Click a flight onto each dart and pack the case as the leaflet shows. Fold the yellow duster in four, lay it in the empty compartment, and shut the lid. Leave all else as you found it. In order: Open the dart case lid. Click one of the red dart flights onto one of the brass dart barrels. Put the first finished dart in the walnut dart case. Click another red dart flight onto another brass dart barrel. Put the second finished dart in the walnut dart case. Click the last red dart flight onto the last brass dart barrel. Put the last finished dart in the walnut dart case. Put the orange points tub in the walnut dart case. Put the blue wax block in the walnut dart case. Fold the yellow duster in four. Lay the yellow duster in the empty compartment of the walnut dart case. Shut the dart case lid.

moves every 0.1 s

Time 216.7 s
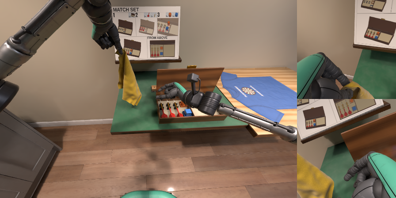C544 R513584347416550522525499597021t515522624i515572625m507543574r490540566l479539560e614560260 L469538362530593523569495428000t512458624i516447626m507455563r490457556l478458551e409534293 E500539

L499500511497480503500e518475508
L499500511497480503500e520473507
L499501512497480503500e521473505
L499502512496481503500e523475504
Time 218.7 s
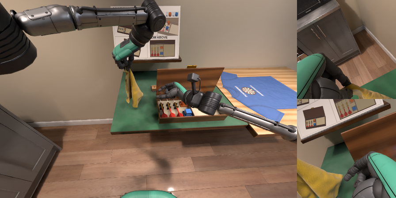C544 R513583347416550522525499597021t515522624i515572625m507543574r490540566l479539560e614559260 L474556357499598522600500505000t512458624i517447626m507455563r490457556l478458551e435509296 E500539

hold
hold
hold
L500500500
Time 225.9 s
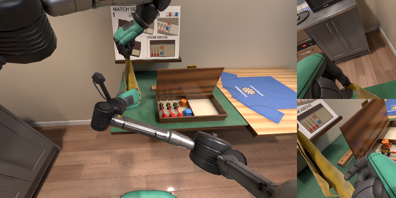C544 R474582345467553578592500539022t515521624i515573625m507543574r490540566l479539560e544583281 L475544364494597523597500526000t512458624i517447626m507455563r490457556l478458551e451503294 E500539

hold
hold
hold
hold
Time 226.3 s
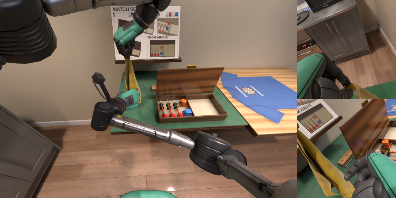C544 R474582345467553578592500539022t515521624i515573625m507543574r490540566l479539560e544583281 L475544364494597523597500526000t512458624i517447626m507455563r490457556l478458551e451503294 E500539

hold
hold
hold
hold
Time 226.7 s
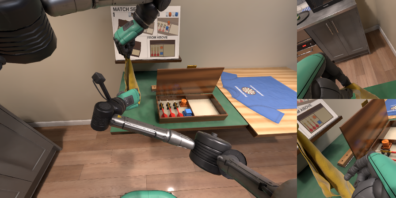C544 R474582345467553578592500539022t515521624i515573625m507543574r490540566l479539560e544583281 L475544364494597523597500526000t512458624i517447626m507455563r490457556l478458551e451503294 E500539

hold
hold
hold
hold
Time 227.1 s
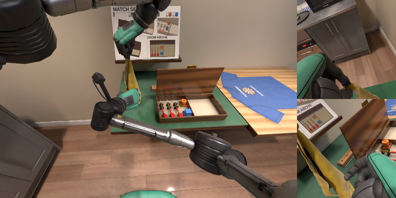C544 R474582345467553578592500539022t515521624i515573625m507543574r490540566l479539560e544583281 L475544364494597523597500526000t512458624i517447626m507455563r490457556l478458551e451503294 E500539

hold
hold
hold
hold
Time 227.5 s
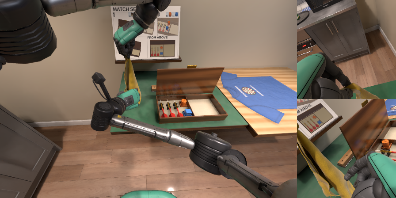C544 R474582345467553578592500539022t515521624i515573625m507543574r490540566l479539560e544583281 L475544364494597523597500526000t512458624i517447626m507455563r490457556l478458551e451503294 E500539

hold
hold
hold
hold
hold
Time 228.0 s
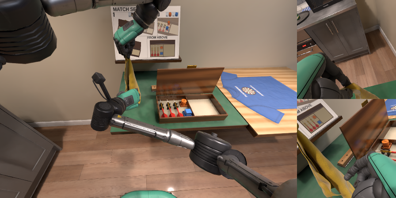C544 R474582345467553578592500539022t515521624i515573625m507543574r490540566l479539560e544583281 L475544364494597523597500526000t512458624i517447626m507455563r490457556l478458551e451503294 E500539

R498505504t500506500i500496500e501496504
R495510509e501492507
R495512511i500496500e499493506
R495511511t500501500i500499500e499493506
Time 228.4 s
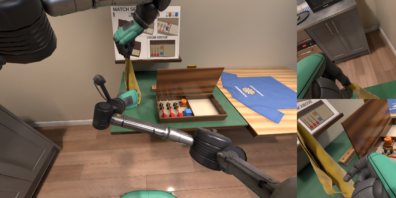C544 R472586349467552578592500539015t515527624i515569625m507543574r490540566l479539560e544581283 L475544364494597523597500526000t512458624i517447626m507455563r490457556l478458551e451503294 E500539

R494510511t501506499i501494499m500500499r500500499l500500499e499490508
R495508511t500501500i500499500m500500501r500501500l501500500e499488509
R495508511t500505499i500496499m499500500e498490507
R495508511t501511497i501489497m500500498r500500498l500500498e497492505
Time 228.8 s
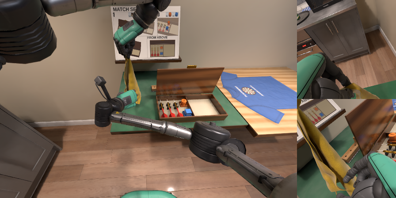C544 R470590354467552579592500539008t515531624i516565624m506543574r490541566l479539560e543577286 L475544364494597524597500526000t512458624i517447626m507455563r490457556l478458551e451503294 E500539

R496506510t500498500i500500501m500500501r500499500l499500500e497493504
R496505509m500500501r500500501l500500501e497493504
R498503505i499506502
hold
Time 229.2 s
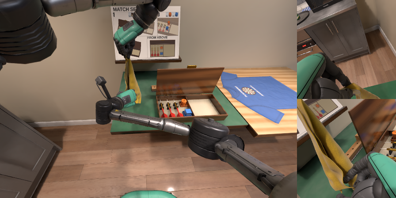C544 R469592357467552579592500539012t515528624i515566626m506543574r490540566l479539560e541574288 L475544364494597523597500526000t512458624i517447626m507455563r490457556l478458551e451503294 E500539

hold
hold
R500500500
hold
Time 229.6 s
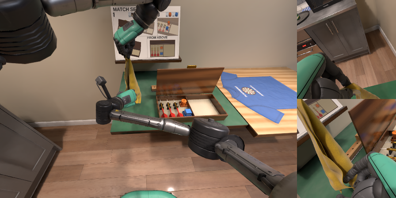C544 R469592357467552578592500539012t515528624i515566626m506543574r490541566l479539560e541574288 L475544364494597523597500526000t512458624i517447626m507455563r490457556l478458551e451503294 E500539

hold
hold
hold
hold
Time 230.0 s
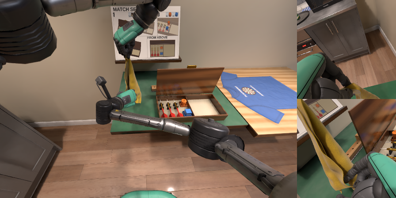C544 R469592357467552578592500539012t515528624i515566626m506543574r490541566l479539560e541574288 L475544364494597523597500526000t512458624i517447626m507455563r490457556l478458551e451503294 E500539

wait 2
R500499500t500502501i500496500
R501499501t500505501i500494500e502494504
R501498501t500505500i500494500e503492506
Rt500506500i501494500e503493505
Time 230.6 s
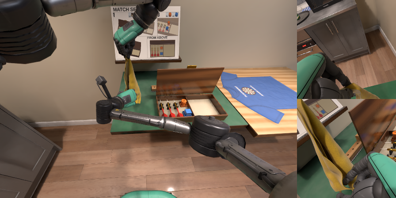C544 R469591358467552579592500539007t515531625i515562626m506543574r490541566l479539560e542572289 L475544364494597524597500526000t512458624i517447626m507455563r490457556l478458551e451503294 E500539

R501500500t500506500i501494500
Rt500505500i501494500
Rt500506499i501494499
R500499500t500506500i501494499
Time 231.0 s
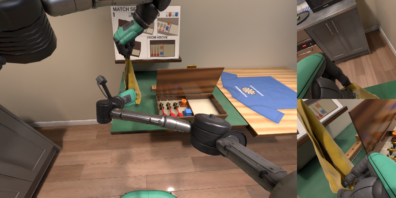C544 R469591358467552579592500539000t515538625i517554626m506543574r490541566l479539560e542571290 L475544364494597523597500526000t512458624i517447626m507455563r490457556l478458551e451503294 E500539

Ri501495499
Rt499507500i500494499
Rt500508499i501493498
Rt500507498l500500499
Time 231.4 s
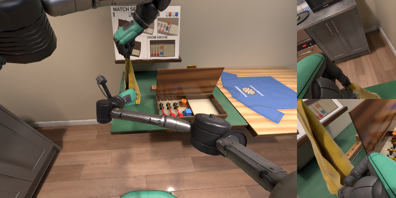C544 R469591358467552579592500539000t515539626i516553626m506543574r490541566l479539560e542571290 L475544364494597523597500526000t512458624i517447626m507455563r490457556l478458551e451503294 E500539

Rt501518494i503483494m500500498r500500498l500500498
Rt502526490i504476489m500500497r500500497l501500497
Rt502528489i504474488m500500497
Rm500500497r500500497l501500497
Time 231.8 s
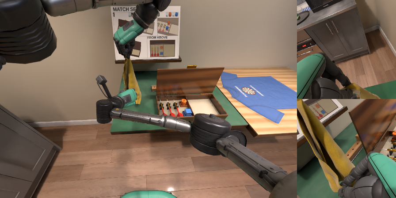C544 R469591358467552579592500539000t514541626i517552626m506543571r490540564l479539557e542571290 L475544364494597523597500526000t512458624i517447626m507455563r490457556l478458551e451503294 E500539

Rm500500497r500500497
Rm500500497l500500498
Rm500500497r500500497l500500498
Rm500500497l500500498
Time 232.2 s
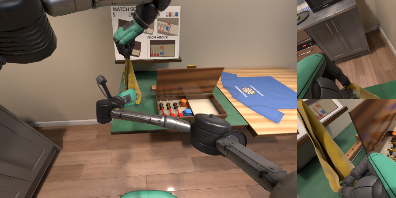C544 R469591358467552579592500539000t514541626i517552626m506543568r490540561l479539555e542571290 L475544364494597523597500526000t512458624i517447626m507455563r490457556l478458551e451503294 E500539

Rm500500497r500500497l500501498
Rm500500497l500501498
Rm500501498r499501498
Rm500501498l500501499
Rm500501499l500501499
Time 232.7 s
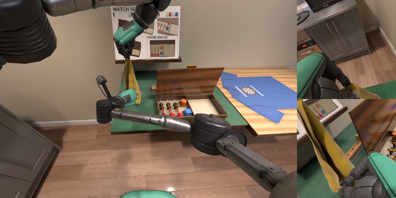C544 R469591358467552579592500539000t514541626i517552626m506545563r490541557l478541552e542571290 L475544364494597523597500526000t512458624i517447626m507455563r490457556l478458551e451503294 E500539

Rr500501499l500501499
hold
Rr500502499e502493504
Re502487508
R500500499499499500500e503487508
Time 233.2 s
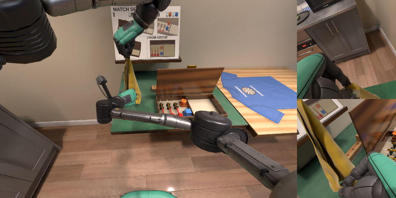C544 R469591358467552579592500539000t514541626i517552626m506545563r490542556l478542551e543569291 L475544364494597524597500526000t512458624i517447626m507455563r490457556l478458551e451503294 E500539

R503498493499498499500e506497503 L499498501502503499500
R505495487499498498500e509506498 L497496503503507498500e487490496
R507492482498497498500e513507497 L496496505504510497500
R509489478498495497500 L494496507505512497500
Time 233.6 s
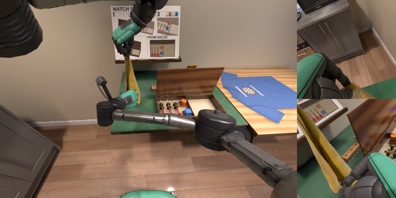C544 R470590354466554577591499541000t514541626i517552626m506545563r490543556l478542551e547569291 L474543365497596527598498519000t512458624i517447626m507455563r490457556l478458551e446500293 E500539

R511485475498494496500 L493498509506514497500
R513484473498494496500 L491502510507516496500
R513479472497493495500e520494504 L490505510507517495500
R513476472497492494500e520490505 L489507510508518495500
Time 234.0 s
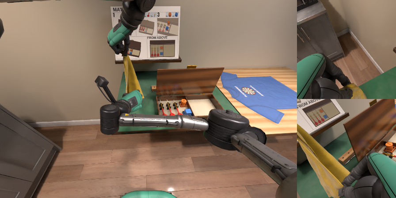C544 R476582341461559571586495551000t514541626i517552626m506545563r490543556l478542551e555568292 L471544370511593535599491494000t512458624i517447626m507455563r490457556l478458551e433498291 E500539

R513474475497491494500e519489505 L488510508508518496500
R512473478496490494500e520470512 L488513505508518496500
R512471481495490493500e520460514 L488516503508519495500
R512470484495489492500e520462510 L488518502509520495500
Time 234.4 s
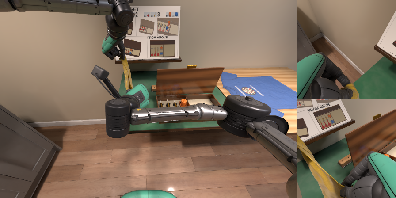C544 R481570332457566562577491563000t511542625i517552626m506545563r490543556l478542551e563557297 L467550373527587541593487466000t511458624i517448626m507455563r490457556l478458551e416499287 E500539

R510470488495487492500e520471505 L488520499509520495500
R509471492495486491500e518477502 L488521497509520495500
R507472496494486491500e516481500 L488521495509519495500
R506473500494485490500 L488523494509519495500
